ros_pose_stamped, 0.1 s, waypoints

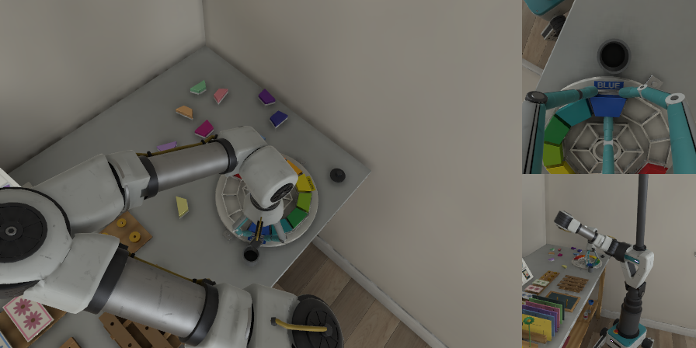R 52 -452 29, 0 0 -100, 53 -85 -1, 41, tips 0 -26 200, 20 13 199, -28 15 200. Base. Camera 178 -226 818, -20 -42 -88, -95 30 7
pose: {position: {x: 0.0515, y: -0.4519, z: 0.0294}, orientation: {x: -0.962, y: -0.273, z: 0.001, w: 0.003}}
gripper: {position: 0.0414}
thumb: {thumb_x: 0.0000, thumb_y: -0.0257, thumb_z: 0.1996}
index: {index_x: 0.0196, index_y: 0.0125, index_z: 0.1991}
middle: {middle_x: -0.0285, middle_y: 0.0152, middle_z: 0.2002}
base: {forward: 0.0000, left: 0.0000, turn_left: 0.000}

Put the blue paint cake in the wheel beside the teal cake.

pose: {position: {x: 0.0516, y: -0.4520, z: 0.0295}, orientation: {x: -0.962, y: -0.273, z: 0.001, w: 0.003}}
gripper: {position: 0.0439}
thumb: {thumb_x: 0.0000, thumb_y: -0.0267, thumb_z: 0.1997}
index: {index_x: 0.0216, index_y: 0.0135, index_z: 0.1991}
middle: {middle_x: -0.0288, middle_y: 0.0158, middle_z: 0.2004}
base: {forward: 0.0001, left: 0.0001, turn_left: 0.001}
